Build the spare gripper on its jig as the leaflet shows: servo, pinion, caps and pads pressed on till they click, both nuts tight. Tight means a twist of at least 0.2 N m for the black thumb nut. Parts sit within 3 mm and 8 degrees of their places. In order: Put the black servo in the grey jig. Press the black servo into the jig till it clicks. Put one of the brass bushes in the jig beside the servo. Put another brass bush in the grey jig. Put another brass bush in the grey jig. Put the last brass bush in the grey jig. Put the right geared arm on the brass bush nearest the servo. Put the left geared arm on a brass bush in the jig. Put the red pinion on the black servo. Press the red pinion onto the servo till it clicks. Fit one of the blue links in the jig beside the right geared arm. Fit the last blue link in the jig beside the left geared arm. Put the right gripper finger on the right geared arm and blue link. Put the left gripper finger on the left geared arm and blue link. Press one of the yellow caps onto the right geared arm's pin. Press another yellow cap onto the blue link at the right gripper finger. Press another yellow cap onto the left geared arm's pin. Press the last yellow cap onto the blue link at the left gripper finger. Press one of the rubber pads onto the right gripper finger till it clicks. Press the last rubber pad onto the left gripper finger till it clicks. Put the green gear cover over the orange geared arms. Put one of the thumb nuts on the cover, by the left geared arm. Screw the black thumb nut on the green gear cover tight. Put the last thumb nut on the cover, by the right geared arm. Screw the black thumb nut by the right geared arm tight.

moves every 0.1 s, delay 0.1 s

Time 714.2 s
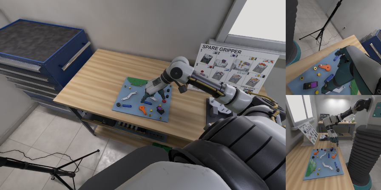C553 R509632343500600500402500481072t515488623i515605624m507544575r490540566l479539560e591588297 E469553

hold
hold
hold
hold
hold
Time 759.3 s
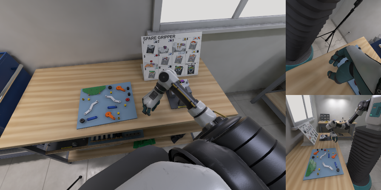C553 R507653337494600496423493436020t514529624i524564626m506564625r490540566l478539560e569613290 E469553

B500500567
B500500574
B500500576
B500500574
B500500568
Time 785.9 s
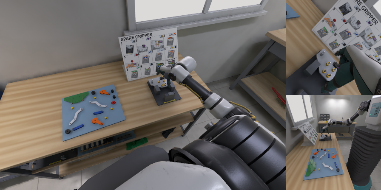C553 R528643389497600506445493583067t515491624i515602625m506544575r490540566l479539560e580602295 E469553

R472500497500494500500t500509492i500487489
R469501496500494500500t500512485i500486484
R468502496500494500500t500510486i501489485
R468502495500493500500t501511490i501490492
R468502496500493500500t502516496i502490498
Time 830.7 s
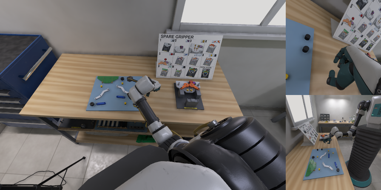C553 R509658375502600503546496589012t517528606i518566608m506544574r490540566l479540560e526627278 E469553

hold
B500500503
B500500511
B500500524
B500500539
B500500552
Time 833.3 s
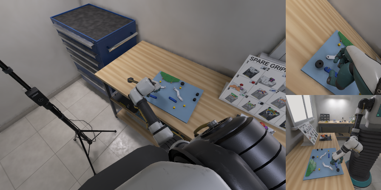C553 R510660375502600504546496589012t517528606i518566608m506544574r490540566l479540560e526627278 E469553

hold
hold
hold
R500506499
R500512499500501499500
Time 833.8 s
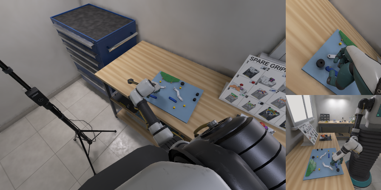C553 R510662375502600504546496589012t517528606i518566608m506544574r490540566l479540560e526627277 E469553

R500514499
R499509500
R499506499
R499504499t500504500i500496500
R500502499
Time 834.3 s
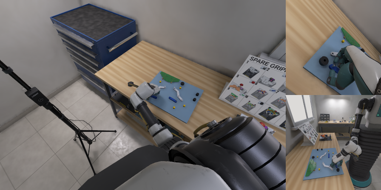C553 R510668375503600504547496588011t517529606i518566608m506544574r490540566l479540560e526627277 E469553

R500501499t500504500i500496500
Ri500496500
Ri500496500
Rt500502500i500495500
Rt500503500i501495500
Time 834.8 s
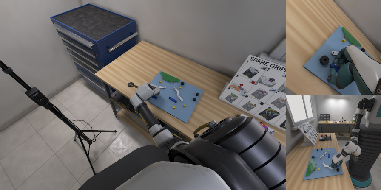C553 R510669375503600504547495588004t517533606i518560608m506544574r490540566l479540560e526627276 E469553

Rt500500499i500498498
R499498499t501504497i501495496m500500497r500500498l500500498
R499495499t502508495i502492494r500500497
R499490500t501509496m500500497l500500497
R499483500t501510496i502491496m500500497r500500497
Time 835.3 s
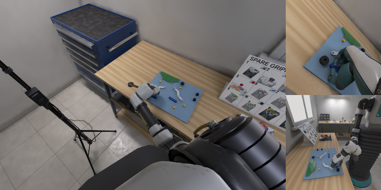C553 R510668375503600504547496588003t518534606i519559607m506544572r490540564l479540558e526627276 E469553

R500479499m500500497r500500497l501500498
R500480499m500500497r500500497l501501498
R500484499m500500497r500500497l501501498
R500486499
R499487499m500500497r500501497l500500498
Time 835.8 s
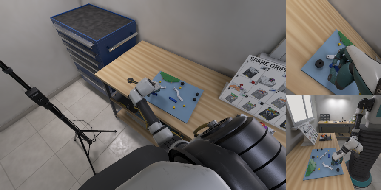C553 R510659375503600504547495588002t518534606i520559608m506544567r491540559l479541554e526627278 E469553

hold
R499496499m500500497l500500498
hold
Rm500501498r499501499l500501499
hold
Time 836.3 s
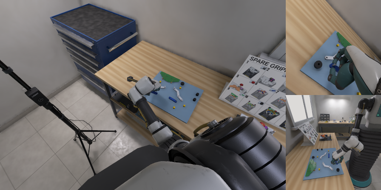C553 R510657375503600504547495588002t518534606i520559608m506544563r490541557l479541552e526627278 E469553

B499500497
Rr500502499l500501499 B497498486
R500498499 B494496470
B492494455
B489494442
B487493432
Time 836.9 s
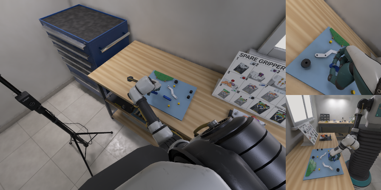C553 R510657375503600504547495588003t518534606i520559608m506545562r490543556l478542551e527627278 E469553

B485492426
B485491425
B485491425
B487492431
B489494441
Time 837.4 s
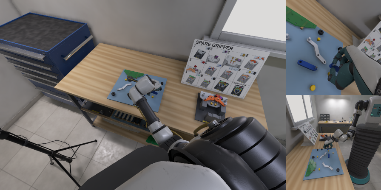C553 R510657375503600504547496588003t518534606i520559608m506545562r490543556l478542551e527627277 E469553

B491495453
B494496468
B497498484
hold
hold
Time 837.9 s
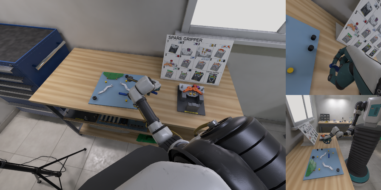C553 R509657375502600504547495588003t518534606i520559608m506545562r490543556l478542551e525627278 E469553

hold
hold
hold
R506495497494494497500
R513492496488487494500
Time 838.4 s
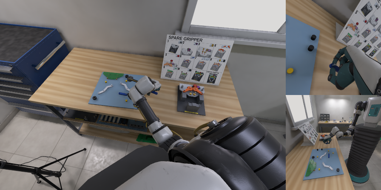C553 R510657375503600504547495588003t518534606i520559608m506545562r490543556l478542551e526627278 E469553

R521488495482480491500
R526488492478476490500
R530486490476473491500
R532487489475472492500
R534486489475471494500
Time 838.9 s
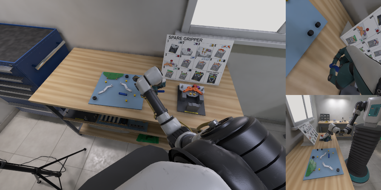C553 R521653371520595477516520597002t518534606i520559608m506545562r490543556l478542551e537624287 E469553

R536486489476471496500
R538486488477470498500
R539487488477470501500
R540487488477470503500
R540487489478470506500
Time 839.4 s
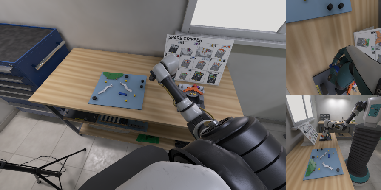C553 R543645364546577456467561572002t518534606i520559608m506545562r490543556l478542551e562611299 E469553

R540488489480470509500t502509495
R539488491482470512500
R538491491484470515500
R537494492485471518500
R535497494488471521500
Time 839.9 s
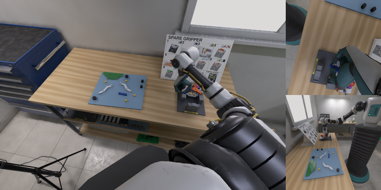C553 R563641359555573460428566522003t519534606i520559608m506545562r490543556l478542551e585590302 E469553

R533500496491472523500
R530502497494473525500
R527503498497473526500
R524504500501474528500
R521506501504475529500
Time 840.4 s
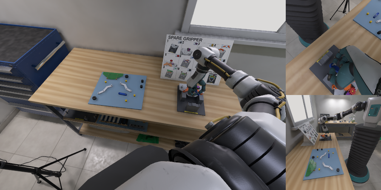C553 R577642358541587472409536478003t519534606i520559608m506545562r490543556l478542551e592579303 E469553

R518508503508477529500
R514510505510479528500
R510509505511482524500
R505508504510486519500
R503508502506492510500
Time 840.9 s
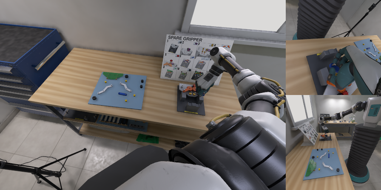C553 R584647361502600494416498446003t519534606i520559608m506545562r490543556l478542551e590579305 E469553

R500509500
R498506498
hold
hold
R499497498501500500500
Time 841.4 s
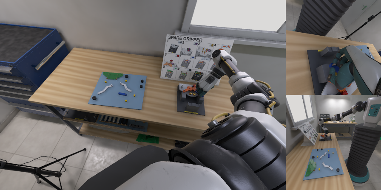C553 R585651362493600499421494440003t519534606i520559608m506545562r490543556l478542551e586582307 E469553

hold
hold
R499498498
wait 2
R499497497
hold
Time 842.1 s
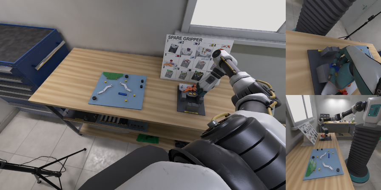C553 R585651362493600500421494439003t519534606i520559608m506545562r490543556l478542551e587582307 E469553

hold
R498498498
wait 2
R499498498500499500500
R498500498501497500500
R497502497502497500500
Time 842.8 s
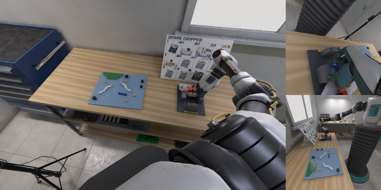C553 R585651362493600500421494439003t519534606i520559608m506545562r490543556l478542551e587582307 E469553

R498503497502498500500
R499502498
R499502499
R498502499
R498502498
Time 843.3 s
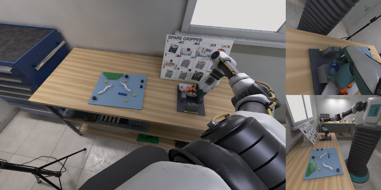C553 R585653362492600502423495437003t519534606i520559608m506545562r490543556l478542551e586583307 E469553

R498501498
R499501499
R499501499
R498502498
R498502498
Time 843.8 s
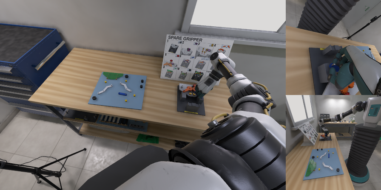C553 R585655362492600502423495437002t519534606i520559608m506545562r490543556l478542551e585584307 E469553

hold
R499498498
hold
hold
R499498498t501508496i500492496
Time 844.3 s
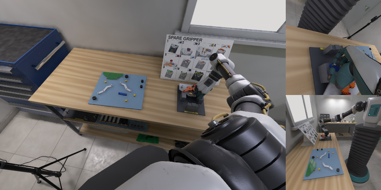C553 R584656362492600502423495437002t519534606i520559608m506545562r490543556l478542551e584585307 E469553

R499499498t501503498i500496498
Rt500499500i500501500
R499496498t500497500i500503500
R499489498t500496501i500503500
R499481498t500498500
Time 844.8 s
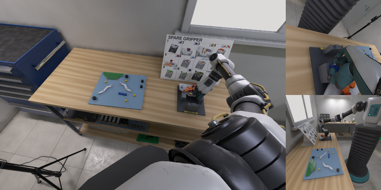C553 R584656362492600502423495437005t519533606i519560608m506545562r490543556l478542551e584585307 E469553

R499476498i500502500m500499503r500498502l500499502
R499477498t499500500m500499506r500499504l500499503
R498484498i499501500m500500507r500497505l500499503
Rm500500506r500499506l501498505
Rm500500506l500499503
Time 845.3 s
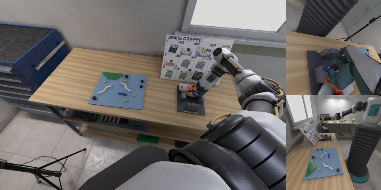C553 R584647362493600502423495437008t518531606i518563608m506544569r490540560l478541554e590578305 E469553

Rr500500504l500500503
Rl500500502
R492497499500501500500t500502500i500498499r500500502l501499503
R479497501500504500500t500504499i501496498m500500498r500500499l501499500
R464496503499508500500t500501500i500498500m500500501r500500501l501499501
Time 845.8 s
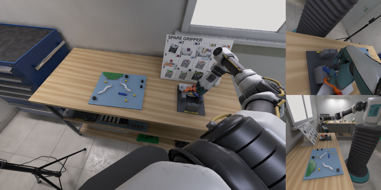C553 R583647362492600502422495437007t518531606i518563608m506544574r490540565l478540559e590578305 E469553

R452495504499511499500t500503499i500497499m500500499r500500499l500500499
R445494505500512499500t499499501i499501501m500500502r500500501l500500501
R442495505500513500500m500500501
R442497506500513500500
R441499506499513500500t500499500
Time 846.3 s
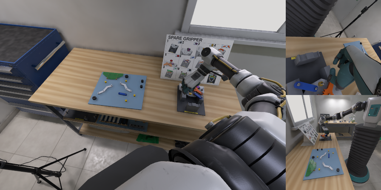C553 R561646365494600502413496452004t517533606i518561608m506543574r490540566l479539559e592579303 E469553

R442501506499513500500
R442504506500513500500
R443505506500513500500
R443506506500513500500
R443506506500513500500
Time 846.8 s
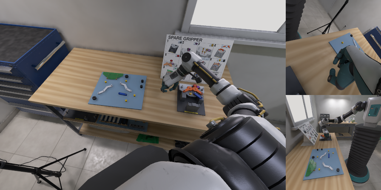C553 R531648369495600501404495473005t517532606i518562608m506543574r490540566l479539559e581594303 E469553

R442507506500513500500
R443508506500512500500
R444509506500512500500
R444509506500513500500
R443509506500513500500
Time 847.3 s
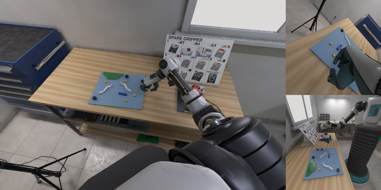C553 R500653373495600501400495497005t517532606i518562608m506543574r490540566l479539559e551614302 E469553

R444510506500512500500
R444510505500512499500
R449510505500512499500
R458508504500510500500
R472505502500506500500
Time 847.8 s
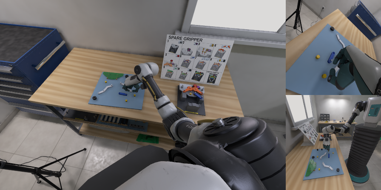C553 R474658376496600500402496519005t517532606i518562608m506543574r490540566l479539559e525618300 E469553

R487501500
R497499499501501500500
hold
hold
hold
